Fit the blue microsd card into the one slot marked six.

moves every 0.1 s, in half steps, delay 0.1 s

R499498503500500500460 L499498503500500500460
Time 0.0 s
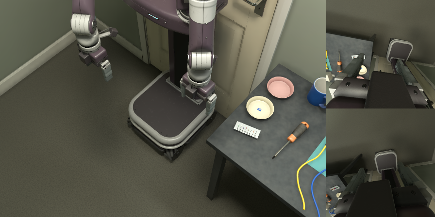C559 R435748439500600501426499568094e442640487 L520749405500600501427499568094e520628434

R505504488494498501460 L511502508500494500460
R516514465483496502460 L527510513500484500465
R529520438472492503460 L550520519500472500500
R538522413462490504462 L570530527500460500500
R549518394451486505500 L582536532499448498500
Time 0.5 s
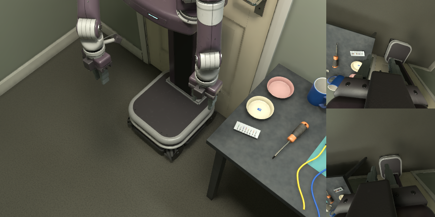C559 R440752427498599483423509563016e445644484 L529753408499600501415499552051e527630432

R554508382441486503500 L590540535499440498500
R561490378434484503500 L596542538499434498500
R568474379431484502500 L597546540499428498500
R577460388429484498500 L597548540499424498500
R587448399428484497500 L601550538499422498500
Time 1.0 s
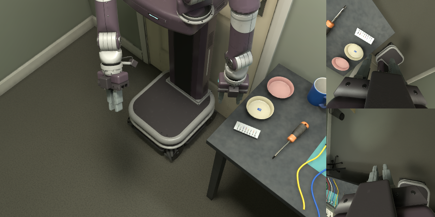C559 R456750395502575433415537539016e453654480 L554765417499600500400499494051e547639431

R594438416429478503500 L599554539499422498500
R597432434430470513500 L594556539499422498500
R601438459436460529500 L583552534501430497500
R605452482442454544500 L569546529501440497500
R610468499448448552500 L558544524499448498500
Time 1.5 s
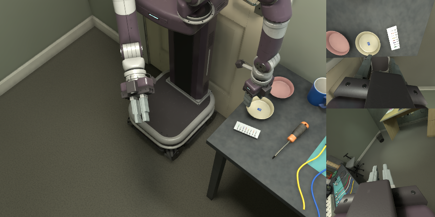C559 R482735380520529406405529489016e463664477 L576779425499600500425500434051e567653434

R613486514455448557500 L551542521499452498500
R615506526461448563500 L543542518499456498500
R615524535464448566500 L537542515499458498500
R606532540467452558500 L529540512499468498500
R594530542469456550500 L521536510499482498500
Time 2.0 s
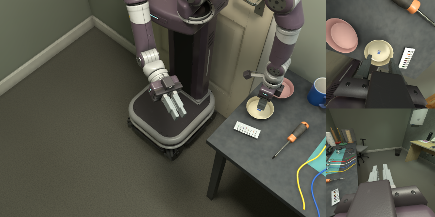C559 R512738386550517415421468447016e470674477 L587791429499600500455500411051e577664437

R573526537475466538500 L513530507499492498500
R553520529482474525500 L505522504
R535514520488484515500 L501514502
R521506514493490508500 L499508503
R511504508 L501504502
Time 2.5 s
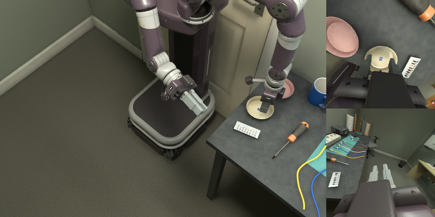C559 R525743392563517424443444440016e474678477 L589797430500600500458500409051e579670437

R502500504498498501500 L498500501
hold
hold
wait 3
R499496503
R497496504 L497496504
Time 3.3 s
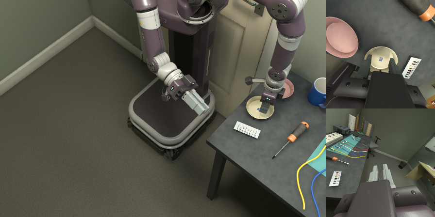C559 R526743392563517424444443440016e474679477 L589797430500600500458500409051e579670437

hold
L498498501
hold
L498498501500500500470
L498506501
R498498501 L497520499
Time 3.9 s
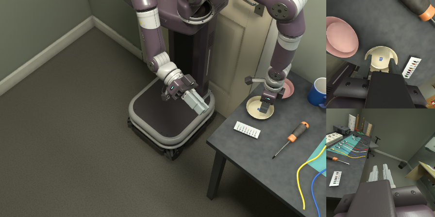C559 R525743393563517424444443440016e474678477 L589797430500600500458500409021e579671437

L496528497
L495528496
L495524498
L497518499
L498512501
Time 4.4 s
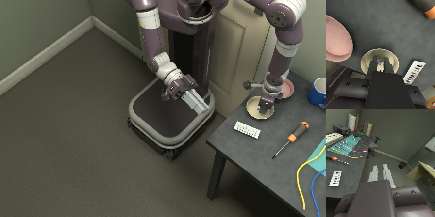C559 R525743392563517424444443440016e474678477 L589804429500600500458500409021e580678436

L498508501
hold
hold
hold
hold
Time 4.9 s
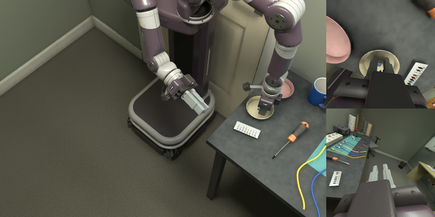C559 R525743392563517424444443440016e474679477 L589805429500600500458500409021e580678435

hold
L499502503500500500496
hold
L498502501500500500496
hold
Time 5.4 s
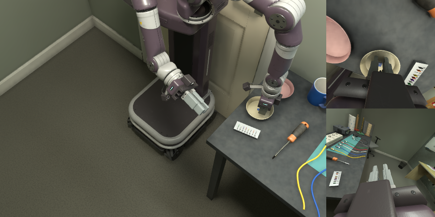C559 R525743392563517424444443440016e474679477 L588805429500600500458500409012e580678435

L500502500500500500497
hold
L500502500499500498497
hold
hold
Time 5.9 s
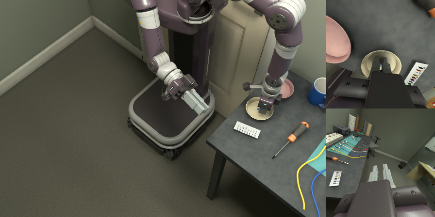C559 R525743392563517424444443440016e474679477 L588805429500600500458500409010e580678435

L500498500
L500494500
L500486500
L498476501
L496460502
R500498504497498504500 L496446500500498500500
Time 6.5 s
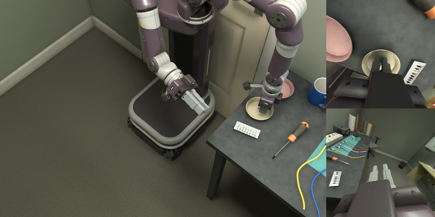C559 R525743392563517424444443440016e474678477 L588802429500600500458500409010e579674436

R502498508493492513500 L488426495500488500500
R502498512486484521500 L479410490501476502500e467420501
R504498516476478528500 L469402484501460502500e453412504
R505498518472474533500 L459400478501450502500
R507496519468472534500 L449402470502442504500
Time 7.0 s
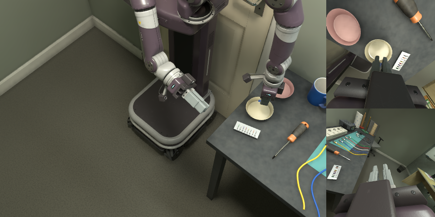C559 R527743395571519432466425444016e472678476 L583778425501600500483500401010e570652437

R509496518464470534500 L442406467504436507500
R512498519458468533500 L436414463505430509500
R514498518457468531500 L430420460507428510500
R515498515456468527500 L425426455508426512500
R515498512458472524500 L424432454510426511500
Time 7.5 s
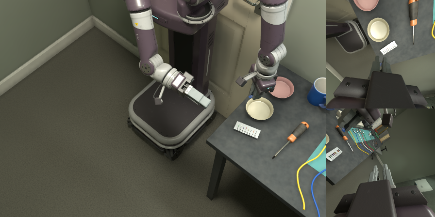C559 R530742399581519445501405468016e470680475 L568757416495600503538505408010e552634436

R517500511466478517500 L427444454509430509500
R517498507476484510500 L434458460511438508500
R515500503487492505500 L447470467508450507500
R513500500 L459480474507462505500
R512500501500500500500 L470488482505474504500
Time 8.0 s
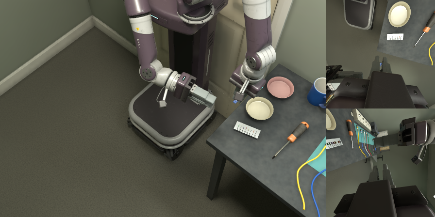C559 R534743400587517454515401493016e470684474 L552746406488599507580514442010e542629435

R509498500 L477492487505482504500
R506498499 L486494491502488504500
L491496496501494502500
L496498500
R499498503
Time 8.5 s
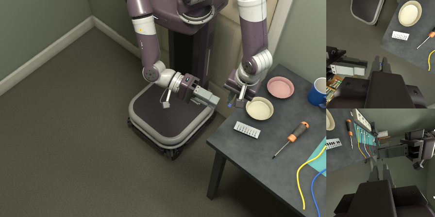C559 R536743400587517454515401492016e471685474 L547745402485598508587517453010e541630433

hold
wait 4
L499498503500498500500
R503498501
R512502498505500497500
R524508494511502494500
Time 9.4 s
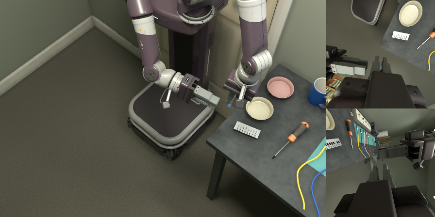C559 R537743399587517454515402492016e472685474 L547745403484598508587518454010e541630433

R529508492511502494500
R527506491509502495500
R520504492
R517500494
R510500497
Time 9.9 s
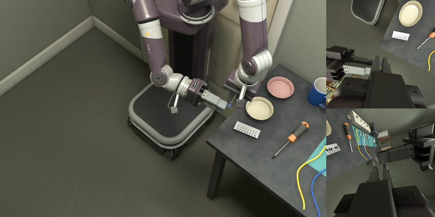C559 R543745396587518454511402484016e475691473 L547745403484598508587518454010e541630433

R504500500
hold
R501496502
hold
hold
hold
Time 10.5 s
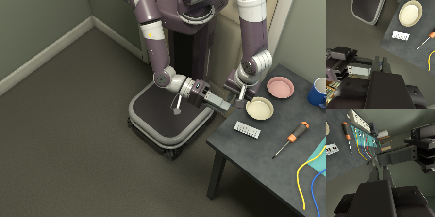C559 R545746396587518454511402484016e476691473 L547745403484598508587518454010e541630433

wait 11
R500496504500500500495
hold
R499498503500500500497
hold
R499498503500500500497
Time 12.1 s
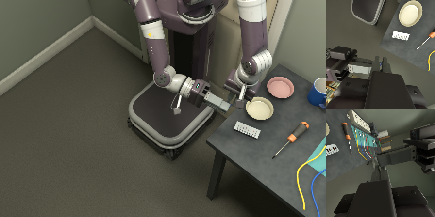C559 R545746396587518454512402484000e476691473 L547745403484598508587518454010e541630433

hold
hold
hold
L499498503500500500506
hold
hold
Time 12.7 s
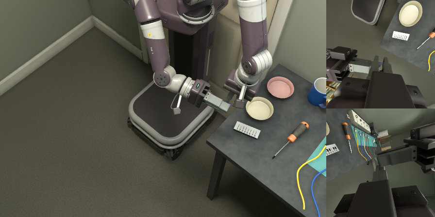C559 R545745396587518454512402484000e476691473 L547745403484598508587518454016e541630433

hold
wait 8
R500500504 L505480506
R499502507503500496500 L510462506497506499500
R500502509522504486500 L509462504494528501500
R500502509543510478500 L506470499493552504500
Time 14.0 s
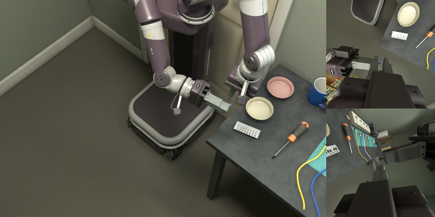C559 R545746397587517454507403478000e476691473 L549739403485599507583517447016e540626437

R500502509557512471500 L503480494491568505500
R500504509563512465500 L502488490489576506500
R502504508565512464500 L500494491488578506500
R502502508565512464500 L498498492488578506500
R500502509566512466500 L496502493488578506500
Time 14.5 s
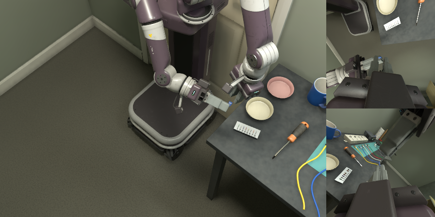C559 R545747398587517454473438426000e477690472 L549737400485599508522511403016e540626437

R499504507564512467500 L495504491488578506500
R501502506558512468500 L495506491489572506500
R501502506551510472500 L497506495491562505500
R499500507543508478500 L496506497492550502500
R498498505532506483500 L497506499492540502500
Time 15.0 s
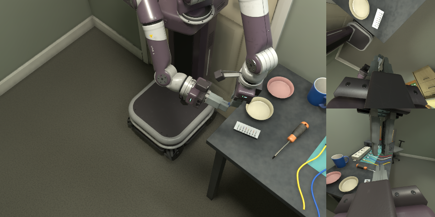C559 R545748399587518454456484412000e478688471 L549739398485598508469503405016e540628435

R500498504523504488500 L498504501495528503500
R500500504516502492500 L499502503496518502500
R500500504508502494500 L499500503498510501500
R499498503504500495500 L499500503500506500500
R499498503502500499500
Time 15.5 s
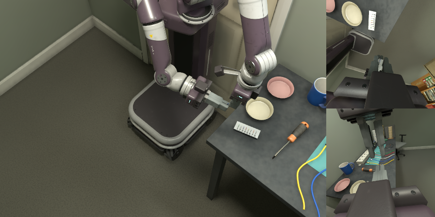C559 R545749400587517454453500412000e478689471 L548740398485598508453500412016e540629434

hold
hold
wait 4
L497506504
L496514502
L496516502
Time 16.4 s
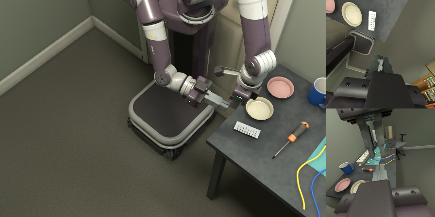C559 R545749400587518454453500412000e478688471 L548741398485598508454500411016e540630433

L497512504
L497508504
L497504504
hold
hold
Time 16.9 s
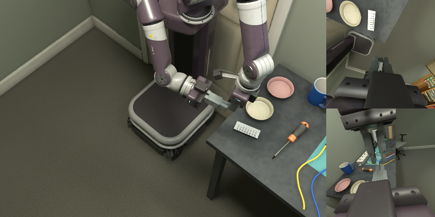C559 R545749400587518454453500412000e478688471 L548744398485598508454500411016e540631432

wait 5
L499498503498500501495
hold
hold
L499498503500500500497
hold
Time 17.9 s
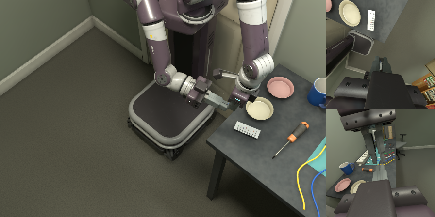C559 R545749400587518454453500412000e478688471 L548744398484598508453500412006e540631432

L501498502500500500497
hold
hold
L499498503
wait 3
R499496503500500500520
hold
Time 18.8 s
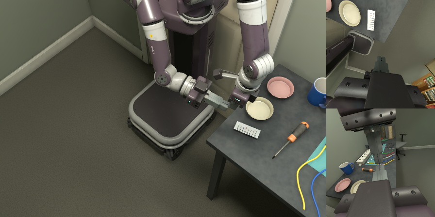C559 R545749400587518454453500412012e478688471 L548744398484598508453500412000e541631432

hold
hold
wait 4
R481502516 L517500498499500498500
R463508528501500502500 L537506492498506496500
R458524537505500509500 L547524496494532497500
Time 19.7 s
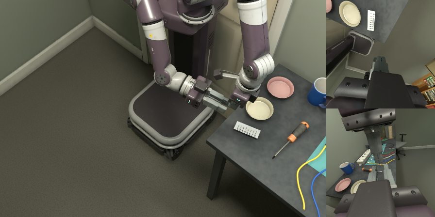C559 R543749401587518454453500412020e476686471 L550744397485599508453500412000e542632431

R464538539510500520500 L550542501488560495500
R471550540515500528500 L549556508486578494500
R476556537517500532500 L545566513485586492500
R483558536519500533500 L541574515486588491500
R485554532518500531500 L538580516489590492500
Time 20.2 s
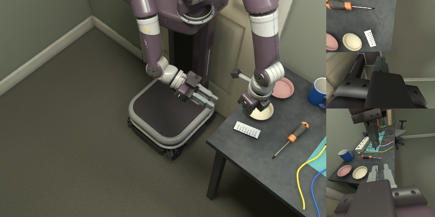C559 R535761411581540457453500412020e475680473 L563758398492600504411495454000e550642427

R487546527513500525500 L533588517491590491500
R490534521509500518500 L532594517493588490500
R496520513506498511500 L525596514495580491500
L518592513497568495500
R499498503501500502500 L510576511498546496500
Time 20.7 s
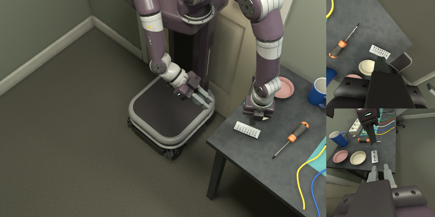C559 R533770416573557462453500412020e477679473 L571783402499600501404499529000e559661421

L505560506496526497500
L503542505497512499500
L502530504499504498500
L501518502
L498508501
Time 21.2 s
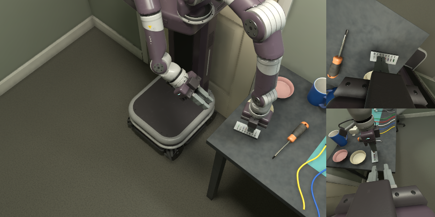C559 R533770416572558462453500412020e477678473 L572796403500600501411500546000e561671419

hold
L499498503
hold
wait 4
L498504501
L498510501
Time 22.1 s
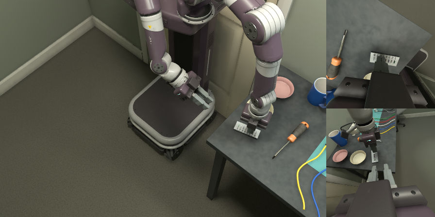C559 R533770416572558462453500412020e477678473 L572797403500600500411500546000e561672419

L500510500
L501510502
L499508503
L499506503
L498504501
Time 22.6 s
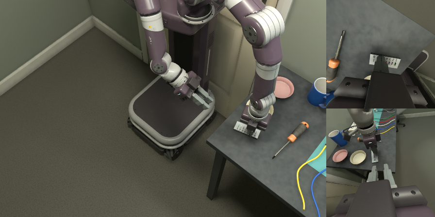C559 R533770416572558462453500412020e477678473 L572800403500600501411500546000e561675418

L498504501
L499502503
L499500503
hold
hold
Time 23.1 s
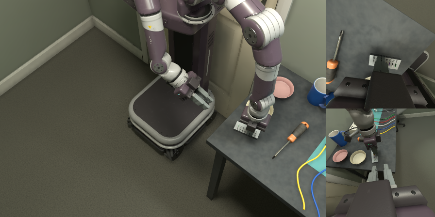C559 R533770416572558462453500412020e477678473 L572801403500600500411500546000e561676418

hold
hold
hold
L501498502
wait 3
L499498503500500500512
hold
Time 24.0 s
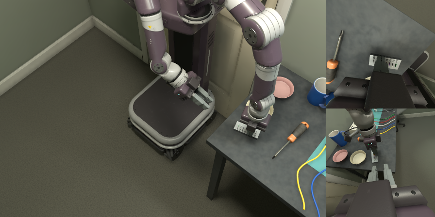C559 R533770416572558462453500412020e477678473 L572801403500600501411500546012e561676418

hold
hold
hold
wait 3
L502496499
L505492497
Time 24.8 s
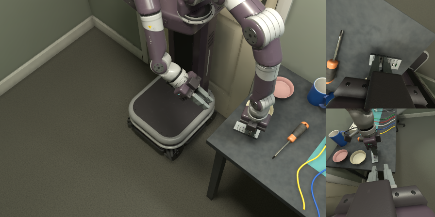C559 R533770416572558462453500412020e477678473 L573801403500600501411500546012e561676418

L508494498
L508496498
L506502499
L502506499
hold
